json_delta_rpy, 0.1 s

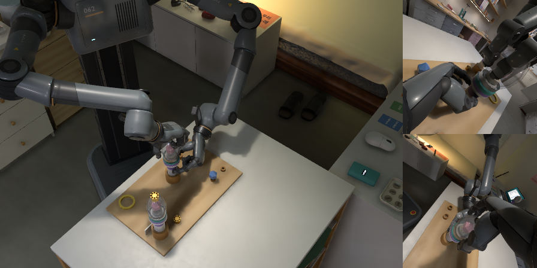R 521 11 178, 0 0 -100, -25 97 0, 71, tips 17 3 124, 28 90 125, 6 90 125, -13 40 66. L 522 20 76, -5 -94 -34, -98 -1 19, 14, tips 17 -26 123, 25 -67 124, 6 -45 63, -14 -43 57. Camera 1372 -288 1279, -59 28 -76, 45 89 -1

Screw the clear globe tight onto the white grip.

{"right": {"position": {"x": -0.3, "y": 0.3, "z": 0.1}, "rotation": {"roll": 0.1, "pitch": 0.0, "yaw": 12.1}, "grip": 0.73}, "left": {"grip": 0.00}}
